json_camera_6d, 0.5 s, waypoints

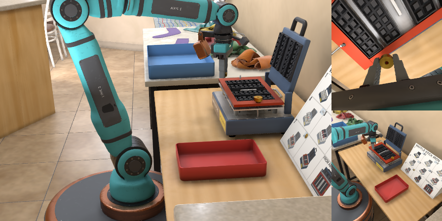R 218 -140 1699, 3 93 36, -35 35 -87, 27. Camera 639, -3 -94 -35
{"arm": {"position": [0.218, -0.140, 1.699], "rotation": [0.935, 0.097, -0.341, -0.353, 0.348, -0.869], "gripper": 0.027}}

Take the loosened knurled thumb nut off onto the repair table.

{"arm": {"position": [0.142, -0.039, 1.659], "rotation": [0.812, 0.182, -0.554, -0.582, 0.302, -0.755], "gripper": 0.000}}
